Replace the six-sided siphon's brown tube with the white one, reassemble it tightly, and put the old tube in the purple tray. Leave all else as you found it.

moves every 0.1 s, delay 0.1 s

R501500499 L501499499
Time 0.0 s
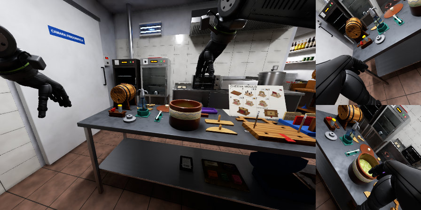C517 R542502350500600500490500600081t513490603i518589604m503590605r489590602l476588586e569495267 L418526328500600500510500400081t513510603i518411604m503410605r489410602l476412586e393511241 E495517

R501498499 L501498499
R501494499e499495501 L501494499e500495501
R500489499e500489501 L501488499e500489501
R500482499e500482501 L500482499e500482501
R500476498e500477501 L500476499e500476501
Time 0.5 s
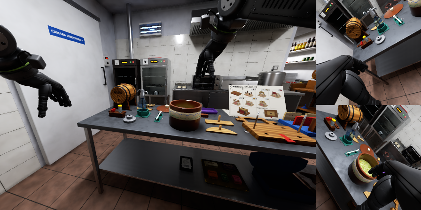C517 R542501350500600500490500600081t513490603i518589604m503590605r489590602l476588586e569495267 L418526328500600500510500400081t513510603i518411604m503410605r489410602l476412586e393511241 E495517

R501470498e498474502 L500470499e501472501
R501465499e493471502 L501464499e503470502
R501466499e494471502 L501466499e502470502
R501468499e496471502 L501468499e501470501
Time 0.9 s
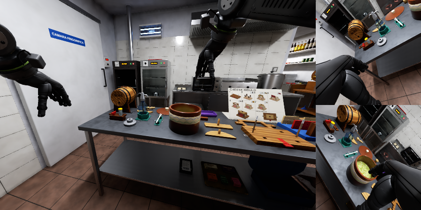C517 R542501350500600500490500600081t513490603i518589604m503590605r489590602l476588586e568495267 L418525328500600500510500400081t513510603i518411604m503410605r489410602l476412586e393511241 E495517

R501471499e500472502 L500471499e500471501
R501471499e500472501 L501470499e500471501
R501470499e499471501 L501470498e500471501
R501470499e498471501 L501469498e500470501
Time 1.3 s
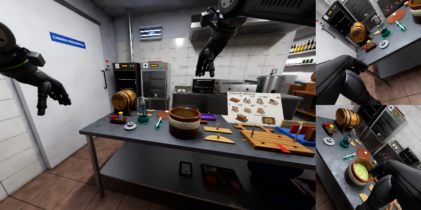C517 R542500350500600500490500600081t513490603i518589604m503590605r489590602l476588586e567495267 L418525328500600500510500400081t513510603i518411604m503410605r489410602l476412586e394510241 E495517

R500471498e500471501 L500471498e500471500
R500470498e500472501 L500471499e500471501
R501470498e499471501 L500470499e500471501
R501470499e498471501 L501469499e501471501
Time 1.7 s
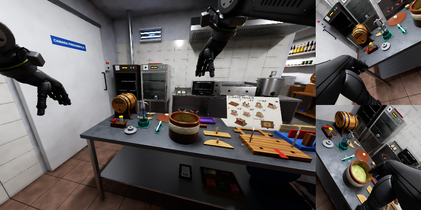C517 R541500350500600500490500600081t513490603i518589604m503590605r489590602l476588586e567495267 L418525328500600500510500400081t513510603i518411604m503410605r489410602l476412586e394510241 E495517

R501472499e501472502 L501471499e500471501
R501470499e499472501 L501471499e501471501
R501471499e500472501 L501471499e500471501
R501470499e499471501 L501470499e500471501
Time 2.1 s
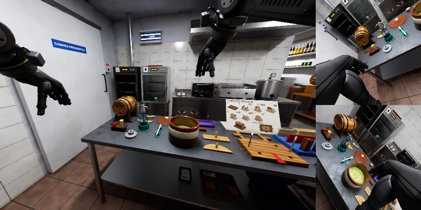C517 R542500350500600500490500600081t513490603i518589604m503590605r489590602l476588586e567495267 L418525328500600500510500400081t513510603i518411604m503410605r489410602l476412586e394510241 E495517

R500470498e500471501 L501470499e500470501
R500470498e501471501 L500470499e500470501
R501471498e501471502 L500470498e500470500
R501473499e503472502 L501472498e500471500
